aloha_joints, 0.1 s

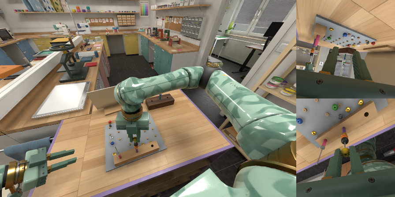R joints 94 31 -90 121 129 -103 -33, 337 -72 170, -16 8 -98, -43 -90 0, 17. L joints 93 71 -118 119 -52 25 100, 406 182 111, 21 -79 -57, 97 25 0, 30. Torso joints 357. Base. Head -25 41. Camera 136 -36 552, 69 -32 -65, -43 -90 0
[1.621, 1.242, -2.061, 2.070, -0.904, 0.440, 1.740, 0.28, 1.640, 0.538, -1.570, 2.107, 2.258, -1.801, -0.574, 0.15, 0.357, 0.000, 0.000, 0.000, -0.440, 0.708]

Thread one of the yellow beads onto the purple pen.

[1.621, 1.242, -2.061, 2.070, -0.904, 0.440, 1.740, 0.28, 1.606, 0.537, -1.580, 2.105, 2.214, -1.789, -0.580, 0.00, 0.357, 0.000, 0.000, 0.000, -0.439, 0.708]
